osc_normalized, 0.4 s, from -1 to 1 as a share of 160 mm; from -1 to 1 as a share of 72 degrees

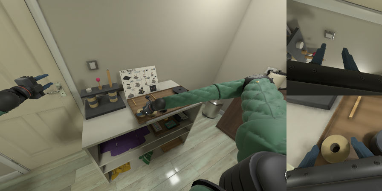R 697 -243 902, 59 45 -67, 60 -80 0, 86. L 840 296 1221, 90 -43 0, 0 0 100, 44. Base. Head -22 34. Camera 144 -33 1468, 76 -31 -57, -38 -93 0

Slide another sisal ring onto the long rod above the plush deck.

[-0.002, -0.002, -0.004, 0.000, 0.001, 0.007, 0.16, 0.000, 0.000, 0.000, 0.000, 0.000, 0.000, 0.21, 0.000, 0.000, 0.000, 0.000, 0.000]
